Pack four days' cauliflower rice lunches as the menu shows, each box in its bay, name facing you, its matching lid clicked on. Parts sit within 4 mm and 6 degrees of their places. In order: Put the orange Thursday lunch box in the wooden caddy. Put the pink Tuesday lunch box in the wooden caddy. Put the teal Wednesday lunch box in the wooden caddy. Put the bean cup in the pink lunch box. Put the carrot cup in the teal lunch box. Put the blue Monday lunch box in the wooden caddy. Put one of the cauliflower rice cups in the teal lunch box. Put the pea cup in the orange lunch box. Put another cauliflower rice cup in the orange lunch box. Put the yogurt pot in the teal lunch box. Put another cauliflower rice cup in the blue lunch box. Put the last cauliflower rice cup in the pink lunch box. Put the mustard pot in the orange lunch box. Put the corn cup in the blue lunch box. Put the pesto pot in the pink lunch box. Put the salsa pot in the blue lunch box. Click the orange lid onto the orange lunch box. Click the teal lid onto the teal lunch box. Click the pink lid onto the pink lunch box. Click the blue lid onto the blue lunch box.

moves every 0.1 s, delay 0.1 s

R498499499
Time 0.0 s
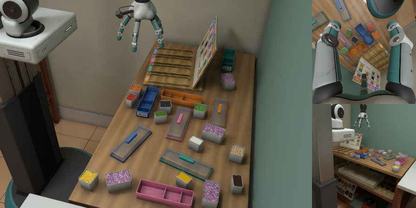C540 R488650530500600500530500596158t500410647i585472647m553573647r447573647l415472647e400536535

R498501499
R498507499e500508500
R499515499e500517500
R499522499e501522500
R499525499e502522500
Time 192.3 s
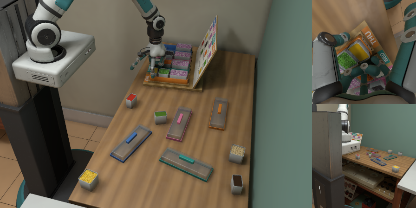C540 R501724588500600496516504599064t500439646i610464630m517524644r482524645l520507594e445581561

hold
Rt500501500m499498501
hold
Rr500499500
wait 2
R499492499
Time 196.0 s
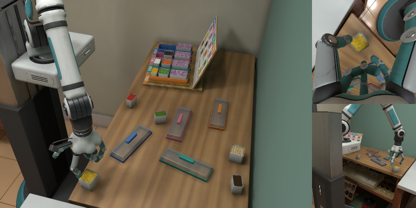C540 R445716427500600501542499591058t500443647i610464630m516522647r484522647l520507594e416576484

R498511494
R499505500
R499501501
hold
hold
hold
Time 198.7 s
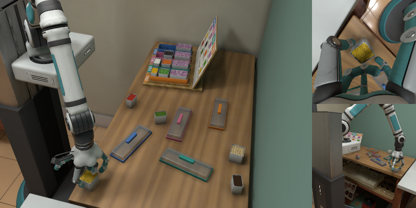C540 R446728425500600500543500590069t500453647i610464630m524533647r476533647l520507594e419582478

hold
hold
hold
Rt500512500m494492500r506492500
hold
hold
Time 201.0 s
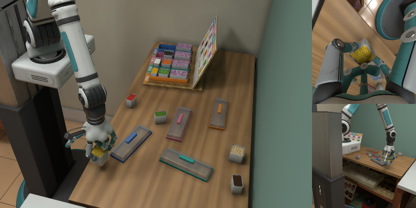C540 R455717452500600499540501592050t500463647i610464630m518525647r482525647l520507594e420570497

R519485560501498500500
R519486560501497500500
R520486561501497499500
R520487561501498499500
R520487560501498500500
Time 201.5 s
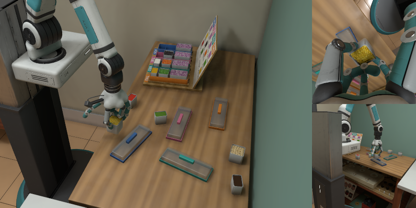C540 R466709484500600499536501593050t500463647i610464630m518525647r482525647l520507594e417563516

R520487560501498500500
R520487560501498499500
R520488561501498500500
R520488561502497500500
R520488560
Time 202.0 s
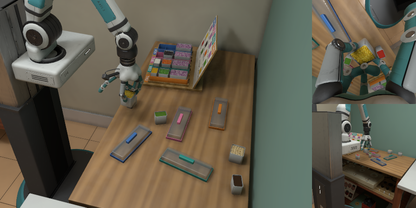C540 R477703517499600499532502595050t500463647i610464630m518525647r482525647l520507594e415560529

R520487560501498499500
R521488561501497500500
R521492561
R521495561502498500500
R521497561501497500500
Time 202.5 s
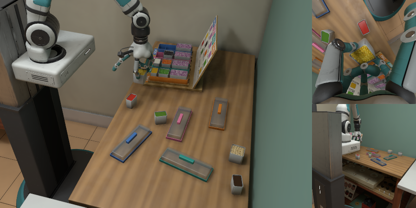C540 R488698550500600499528501596050t500463647i610464630m518525647r482525647l520507594e419562538

R521498561501497500500
R521499561
R521499561501498499500
R521499561501497499500
R521500562501497500500
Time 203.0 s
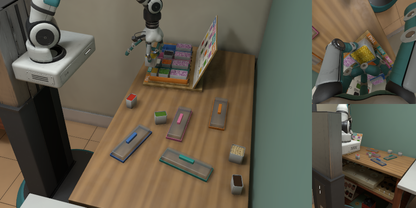C540 R499698584500600499523501597050t500463647i610464630m518525647r482525647l520507594e430568551

R521500561501498500500
R520501561501498500500
R520501561501498500500
R520502560501498499500
R520504560501497499500
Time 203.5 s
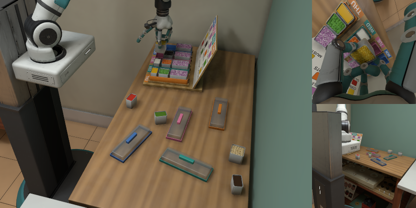C540 R512699620500600499519501598050t500463647i610464630m518525647r482525647l520507594e441581568

R519505559
R518507555501498500500
R516509548501498499500
R512511537501498499500
R507512527
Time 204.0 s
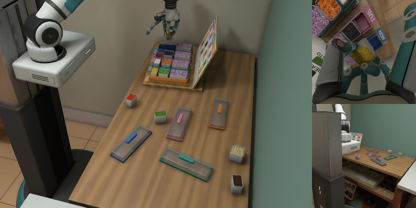C540 R520704645500600499516501599050t500463647i610464630m518525647r482525647l520507594e449602583

R504511515
R502508506
R500504502
hold
hold
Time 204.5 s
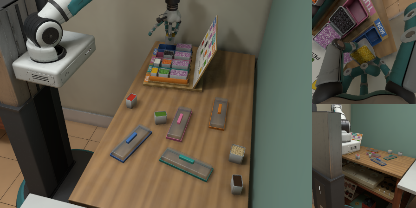C540 R522709650500600500515500599050t500463647i610464630m518525647r482525647l520507594e451608586

hold
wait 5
R498498498
R497498497
R498498498
hold
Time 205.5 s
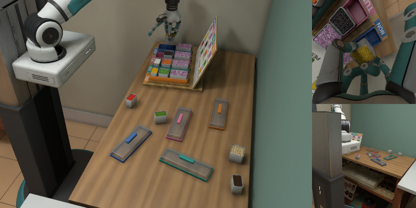C540 R522708649500600500515500599050t500463647i610464630m518525647r482525647l520507594e451607586

hold
R501501499501500499500
R503504498502500499500
R502512498502500499500
R500518499
R499519500
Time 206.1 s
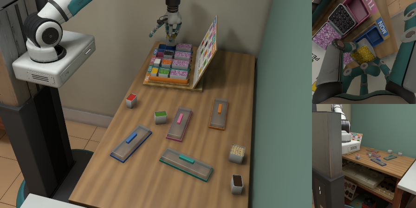C540 R523713649501600502515498599050t500463647i610464630m518525647r482525647l520507594e452609586

R499515500
R498514499
R498513498
R499511499
R499509499
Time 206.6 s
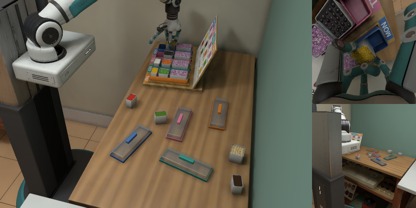C540 R523722649501600502515498599050t500463647i610464630m518525647r482525647l520507594e454613587

hold
hold
Rt500490500m506508500r494508500
Rt500483499m508511499r492511499
Rt500477498
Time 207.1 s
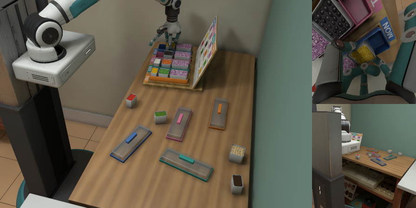C540 R523724649501600502515498599061t500456646i610464630m521529646r479529647l520507594e454614588

Rt500491499m508511499r492511499
R499499499t500504501m501502501r498502501
Rt500511502m498498501r501498501
Rt500508501
Rt500504500
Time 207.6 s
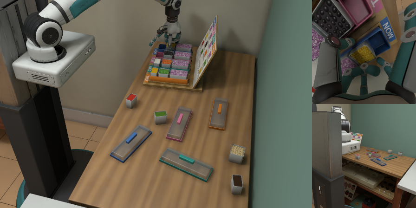C540 R523724649501600502515498599071t500454647i610464630m525534647r475534647l520507594e454614588

Rt500502500r501498500
hold
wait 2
R498491500
R498483498500501500500
R498474489500503500500
